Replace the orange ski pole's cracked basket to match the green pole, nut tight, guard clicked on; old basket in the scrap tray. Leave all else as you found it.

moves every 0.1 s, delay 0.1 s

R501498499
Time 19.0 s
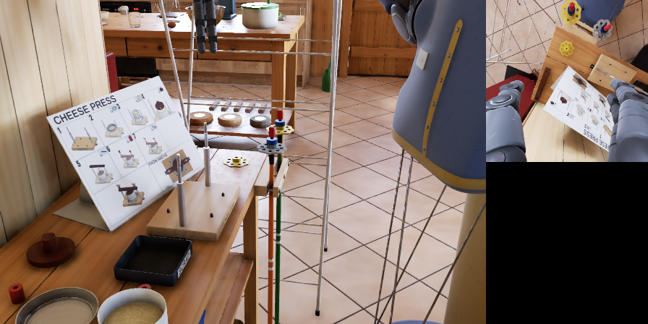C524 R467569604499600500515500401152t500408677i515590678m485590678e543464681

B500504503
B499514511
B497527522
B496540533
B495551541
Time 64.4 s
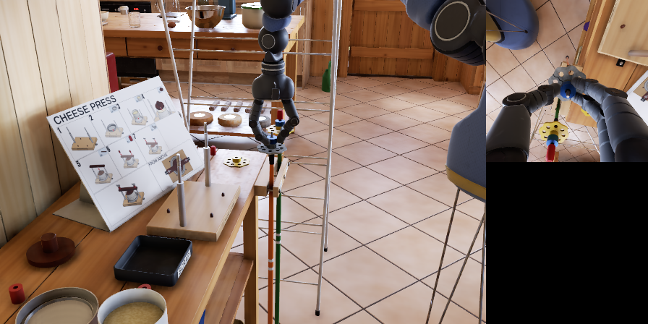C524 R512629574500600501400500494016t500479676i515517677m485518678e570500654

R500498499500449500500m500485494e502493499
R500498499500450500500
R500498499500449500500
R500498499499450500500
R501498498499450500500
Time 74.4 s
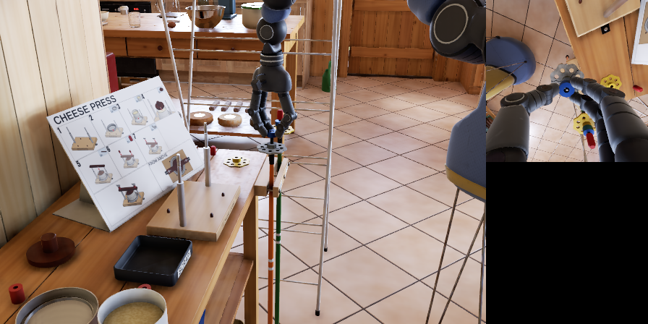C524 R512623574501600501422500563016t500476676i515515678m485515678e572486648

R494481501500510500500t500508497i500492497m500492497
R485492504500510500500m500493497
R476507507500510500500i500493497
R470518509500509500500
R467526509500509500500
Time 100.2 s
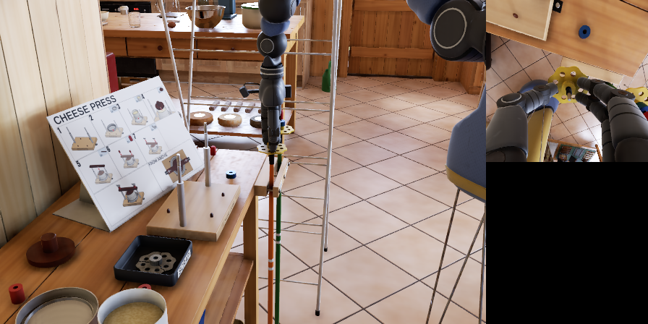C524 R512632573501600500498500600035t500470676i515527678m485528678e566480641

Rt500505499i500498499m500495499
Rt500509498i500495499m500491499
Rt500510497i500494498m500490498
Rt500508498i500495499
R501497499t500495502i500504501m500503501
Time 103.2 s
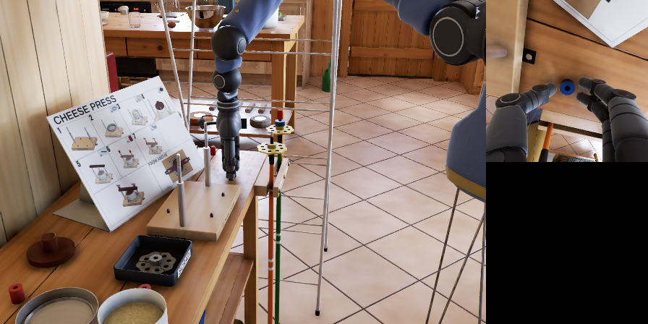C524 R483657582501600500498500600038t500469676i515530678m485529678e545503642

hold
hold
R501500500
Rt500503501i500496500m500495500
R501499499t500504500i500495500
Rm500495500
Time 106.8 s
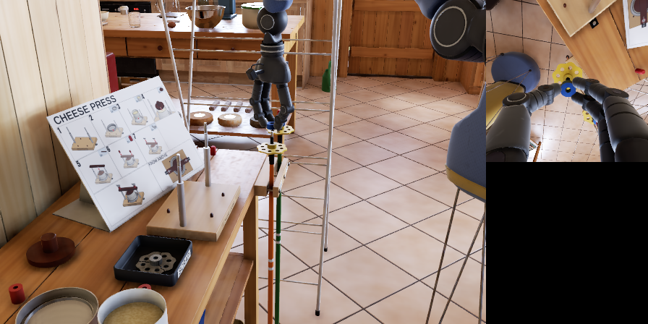C524 R512618573501600500438500578018t500478676i515519678m485519678e575466635

hold
R501501500
R501502500
R501503499
R501503499
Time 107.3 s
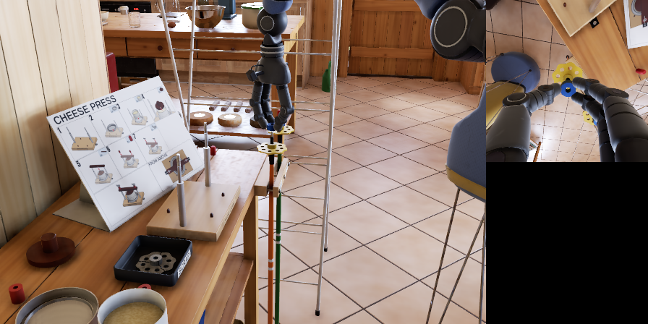C524 R512619573501600500438500578018t500478676i515519678m485519678e574467635

R501504499
R501506500
R501511500
R501515500
R501516499
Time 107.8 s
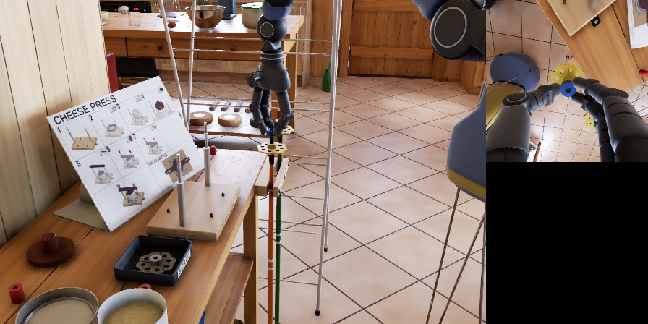C524 R512623573501600500438500578018t500478676i515519678m485519678e572469636

R502513499
hold
R502501499
Rt500509497m500491497
R501500499i500494499
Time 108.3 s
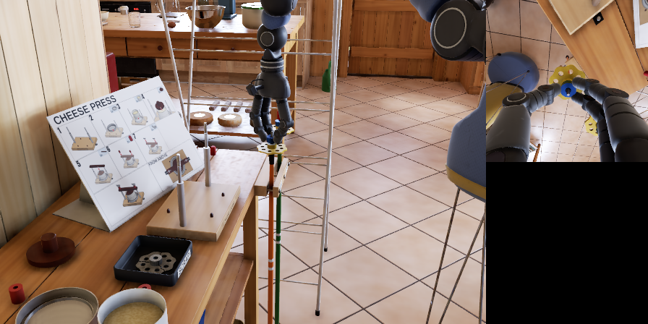C524 R512628573500600500438500578017t500479676i515518677m485519678e568473637

R501500499500503500500t500513495i500491497m500488495
R501500499500520500500t500517493i500488496m500485494
R501500499500538500500t500518493m500484494e499504503
R501500499500548500500
R502500499501551500500
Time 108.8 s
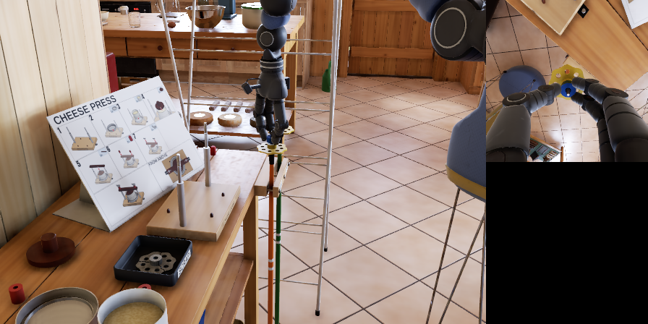C524 R512628573501600500469500595016t500479676i515517677m485518678e568474638

R502500499501551500500
R502500499500551501500e502506505
R503500499500551501500
R503500499500551500500
R503500499500551500500
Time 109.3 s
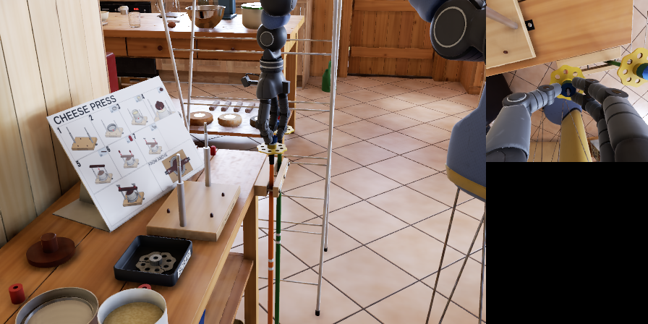C524 R511628573500600500555500584016t500479676i515518677m485518678e568476640

R503500499500551500500
R503500498500551500500e500506504
R503500498500550500500
R504500497500550500500
R504500497500551500500
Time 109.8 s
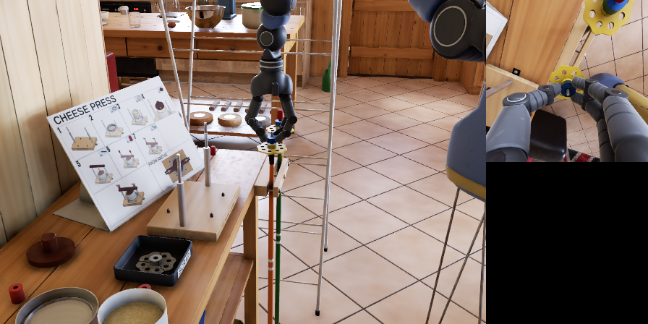C524 R511628574500600500600500509016t500479676i515517677m485518678e569478642

R503500497500551500500
R503500497500550500500e499505503
R503500497500551500500
R502500497500550500500
R502500497500550500500
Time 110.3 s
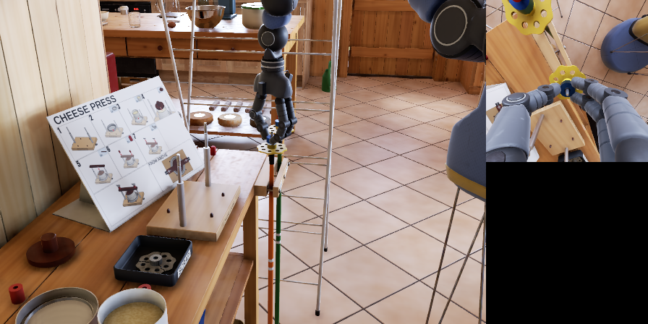C524 R512628574499600500569500427016t500478676i515516677m485517677e570480643

R502500496500551500500
R502500496500551500500e499506503
R502500497499551500500e500505502
R501500497499550500500
R501500497500551500500
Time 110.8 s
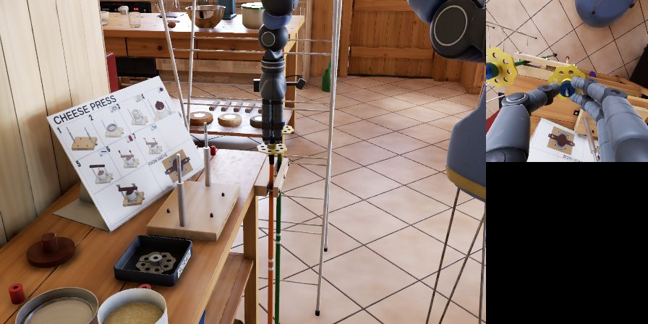C524 R512628574499600500486500401016t500478676i515516677m485517677e570482644

R501500497500550500500
R501500497500551501500
R501500497500550501500e500505502
R501500497500551500500
R501500497500551500500
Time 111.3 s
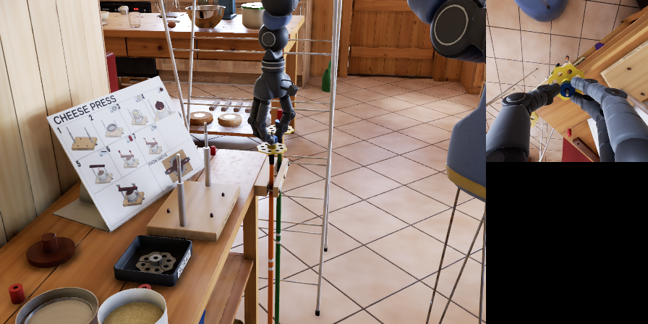C524 R512628574499600501414500449016t500478676i515516677m485517677e569484645

R501500498500550500500
R501500498500545501500
R501500498500527501500
hold
hold
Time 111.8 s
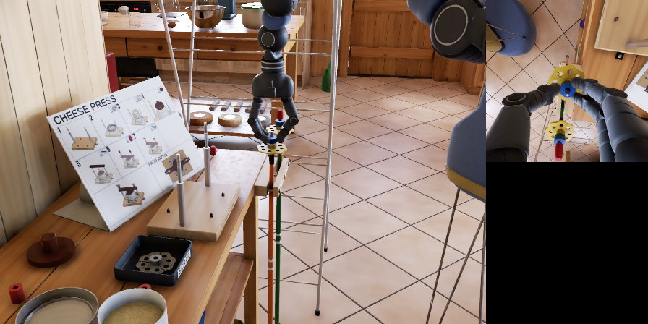C524 R512628574500600501401500515016t500478676i515516677m485517677e569486647

Rt500517493i500492497m500488495
Rt500508497i500496499m500494498
Rt500499500i500501500m500501500
Rt500498500i500501500m500501500
Rt500497500i500503500m500503500
Rt500496500i500504500m500503500
Rm500503500
hold
Rt500501500i500503500m500503500
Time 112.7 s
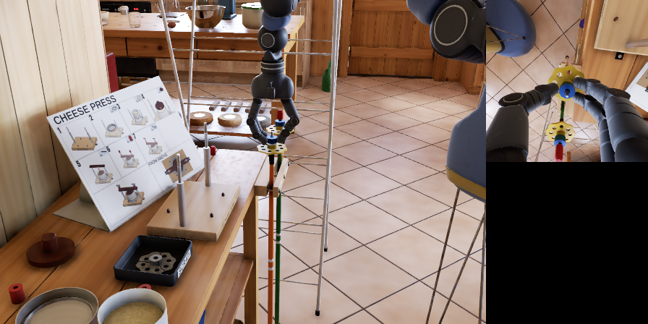C524 R512628573500600501401500515025t500473676i515521677m485521678e569486647

R501498499500486500500t500501500i500503500m500503500e500497499
R501499500500467500500i500503501
R501499500500454500500i500503501m500502500
R501499500499451499500
R501499500499449499500e501496498
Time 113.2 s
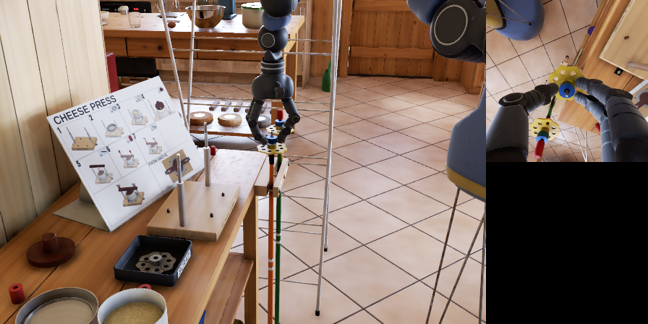C524 R512628573499600501403500477029t500473676i515524678m485525678e569485646

R501499500500450500500
R501498500500451501500
R501498500500450500500
R501499500500450500500
R501499499500450500500e500496498
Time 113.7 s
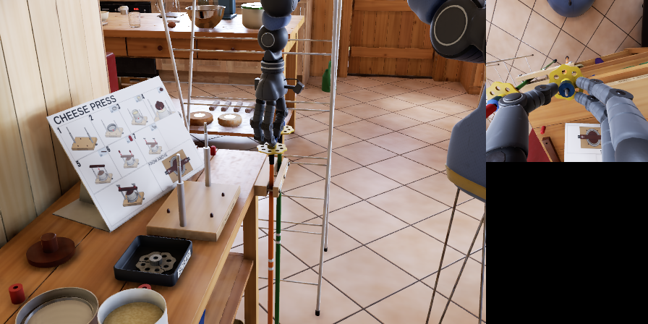C524 R512628574500600500458500409030t500473676i515525678m485525678e569483645

R501499499499450500500
R502498500500450500500
R501499500500450500500
R501499499500450500500
R501499499499450500500e500497498
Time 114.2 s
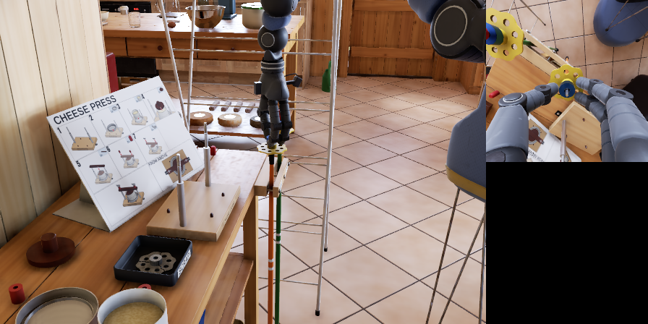C524 R512629574500600500545500411030t500473676i515525678m485525678e570481644

R501499499499450500500
R501498500500450500500
R502499500500450500500
R502499500500450500500
R501499499500450500500e499496497
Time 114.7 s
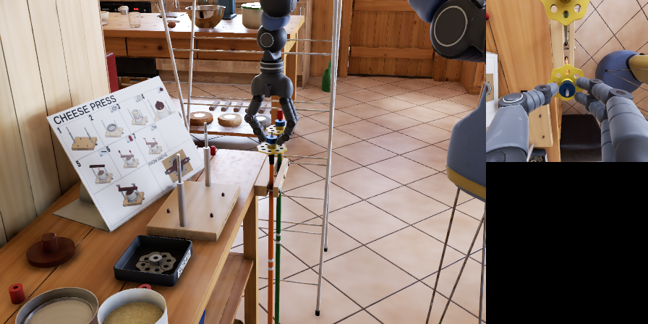C524 R512629574500600499598500480030t500473676i515525678m485525678e569479642

R501498499500450500500
R501498499499450500500
R501499499499450500500
R501499499499450500500e498497497
R501499499500450500500
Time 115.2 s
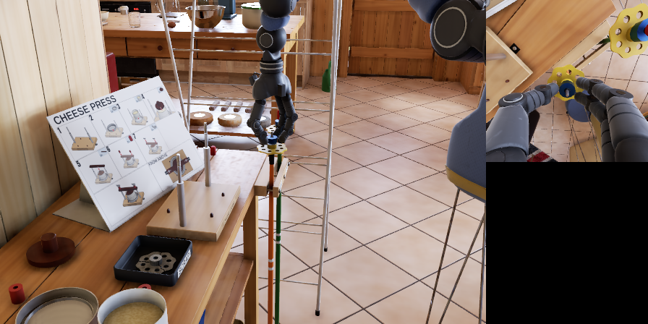C524 R512629574501600500577500564030t500473676i515525678m485525678e569478641

R501498499500450500500
R502498499499451500500
R502498500499450500500t500504500i500495500m500495500e500497498
R501499500500450500500
R501499499500450500500t500504500i500495500
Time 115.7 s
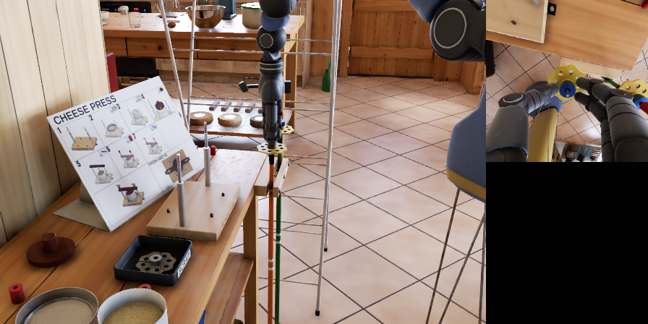C524 R512629574501600500497500600028t500474676i515525678m485525678e568475639

R501499499499450500500t500499500i500495500m500495500
R502499500499450500500i500495500m500495500e501496498
R502499501500461500500i500495500
R501499500500480500500i500498500m500501500
Rt500508498i500494498m500496499
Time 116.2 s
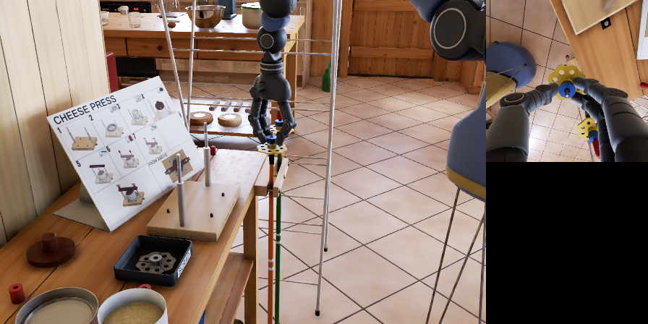C524 R512629574501600501423500564021t500474677i515518679m485518678e567473636

Rt500515495i500490495m500491496
R501498499500511501500i500490496m500490496
R501498499500530501500t500514495i500489496m500490496
R501498499500544500500t500514495m500490497
R501498499500550500500t500516494i500487495m500488496
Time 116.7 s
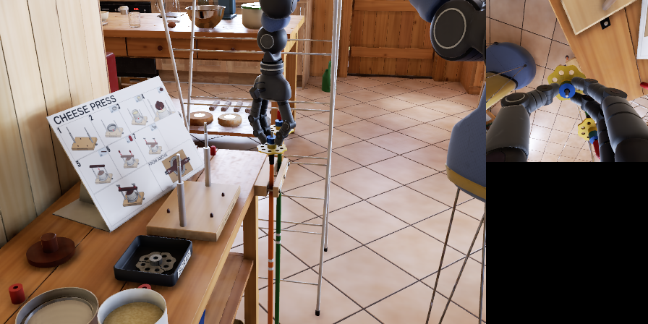C524 R512629574500600500433500574017t500477676i515517678m485516677e567473637

R501498499501550500500t500518493i500486494m500487495e500504503
R501498499501550500500i500485494m500486495
R501498499501550500500
R501498500500550501500
R501498500500550501500e502504504
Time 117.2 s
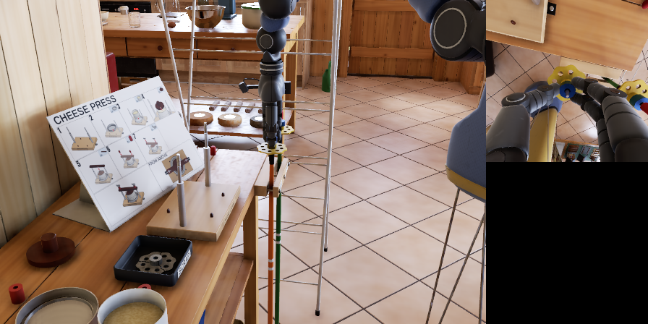C524 R512629574501600500515500599016t500478676i515517678m485516677e567476639

R501498500501550500500
R501498499501550500500
R501498499500550500500
R501498500500550500500
R502498500501550500500
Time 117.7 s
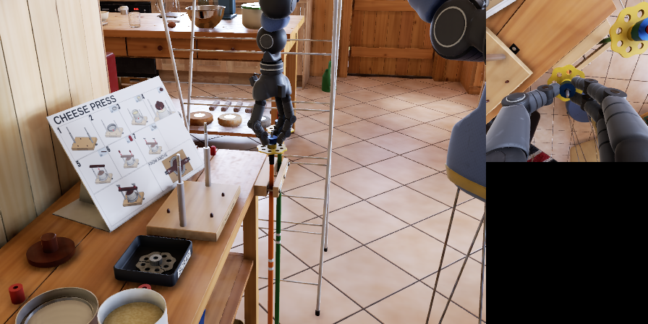C524 R512629574501600499587500549016t500478676i515517678m485516677e568478641

R502498499501550500500e501503502
R501498499501550500500
R502498500501550500500
R502498500500550501500
R502498499500550501500
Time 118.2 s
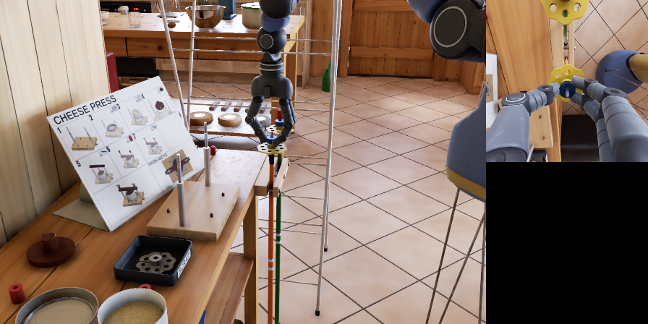C524 R512629574500600499593500462016t500477676i515516678m485516677e569480643

R502498499501550500500e498504502
R502498499501550499500
R502498499500550500500
R502498499500550500500
R502498499500550500500e500504502
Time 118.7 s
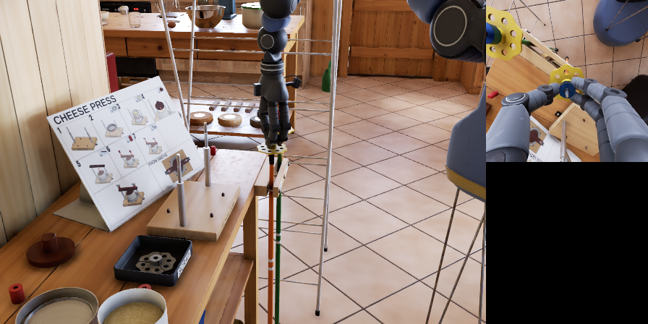C524 R512629574499600500528500404016t500477676i515516678m485516677e569482644

R502498499500550500500
R502498499501550500500
R502498499501550500500
R501498499500550500500
R501498499500550500500e500503502
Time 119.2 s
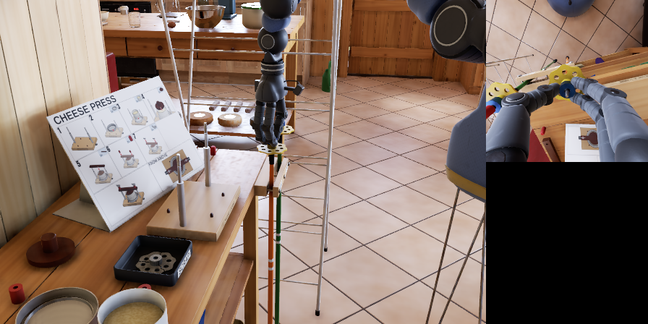C524 R512630574499600501442500418016t500477676i515516678m485516677e569484645

R501498499500551500500
R501498498501550500500
R501498499500550500500
R501498499500543500500
R501498499500525500500
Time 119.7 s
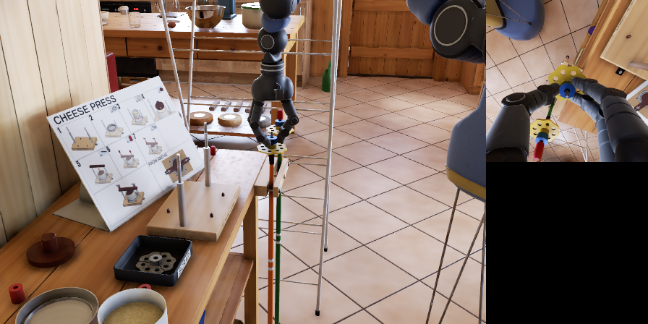C524 R512630574500600501400500494016t500477676i515516678m485516677e569486646

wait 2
Rt500516494i500488496m500489496
Rt500507498i500495499m500495499
Rt500499500i500501500m500501500
Rt500498500i500502500m500502500
Rt500497500i500503500m500503500
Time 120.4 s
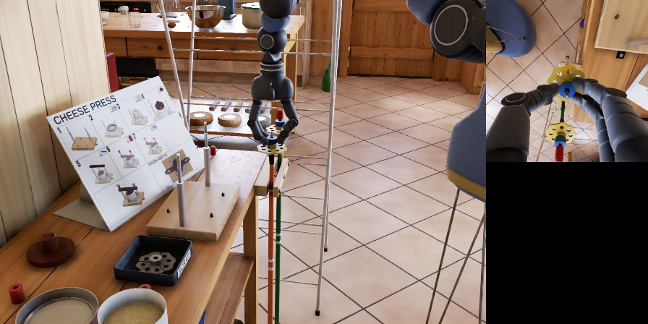C524 R512629574500600500401500516019t500476677i515517678m485517678e569487647

Rt500497500i500504500m500504500
Rt500497500m500504500
Rt500499500
Rt500501500i500504500m500505500
hold
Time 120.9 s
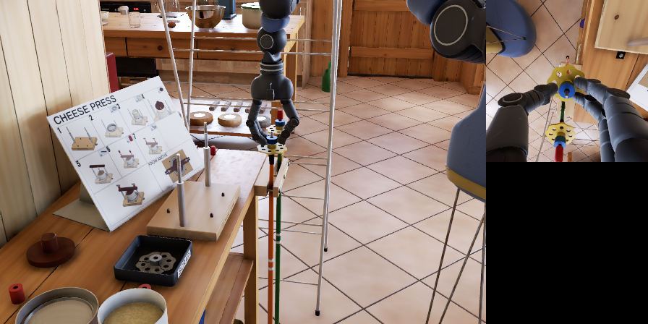C524 R512629574500600500401500516027t500472677i515522678m485521678e569487647

R501498499500499501500t500501500i500503500
R501498499500484501500i500502500
R502498499500465500500m500501500e500496498
R502499499500454500500
R501499499500451500500
